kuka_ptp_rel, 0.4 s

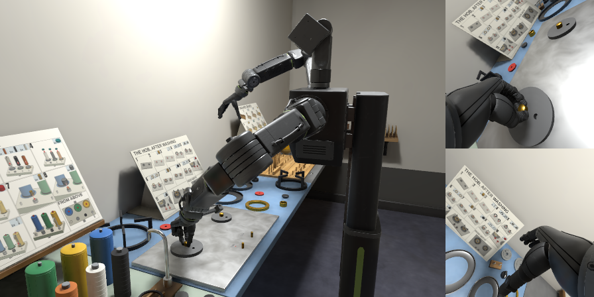R joints -8 133 7 121 98 -37 48, 480 -305 368, 0 0 -100, 100 0 0, 81, tips 13 -10 103, 18 89 104, 3 89 105, -11 90 102, -24 88 86. L joints 59 77 -100 114 49 -21 21, 408 288 36, -1 1 -100, -81 59 1, 7, tips 13 -29 104, 20 -49 105, 4 -49 105, -8 -34 51, -18 -33 46. Torso joints 779. Base. Camera -53 1158 555, 35 -91 -21, -93 -36 0

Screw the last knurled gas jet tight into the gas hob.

R: PTP_REL {A1 -0.12, A2 0.10, A3 0.10, A4 -0.03, A5 0.01, A6 0.02, A7 0.08}
L: PTP_REL {A1 2.94, A2 -3.59, A3 0.16, A4 -9.55, A5 51.54, A6 -10.41, A7 -68.84}
L: GRIP(0.0)
L: SET_ring({ring_x 0.0, ring_y 0.0, ring_z -1.0})
L: SET_little({little_x 0.0, little_y -0.1, little_z -0.9})
